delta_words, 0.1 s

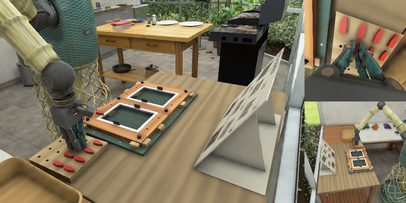R -269 451 573, 0 100 0, -48 0 -88, 13. Base. Camera 493, -3 48 88, 100 5 0

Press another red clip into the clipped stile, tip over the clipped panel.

R right 0 tipaway 0 close 13 B500500500
